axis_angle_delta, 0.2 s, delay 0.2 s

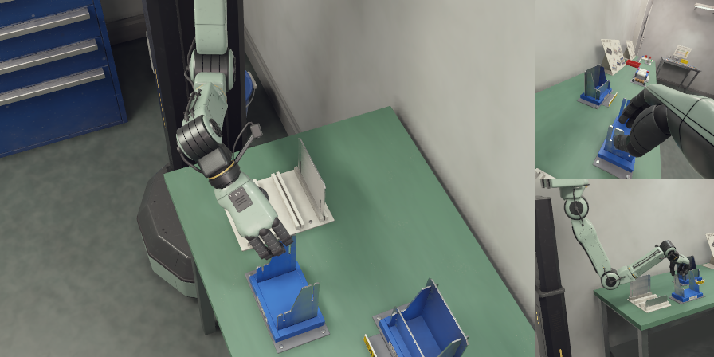R 641 -60 177, 10 39 -92, 99 2 11, 26, tips 20 34 149, 27 79 150, 6 79 150, -16 79 146. Camera 1342 -367 1442, -54 22 -82, 36 93 1

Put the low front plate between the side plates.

position: -3.2 -0.5 2.0; rotation: 0.04 0.08 -1.00 14.7; gripper: 2.6; thumb: 0.0 0.0 0.0; index: 0.0 0.0 0.0; middle: 0.0 0.0 0.0; ring: 0.0 0.0 0.0
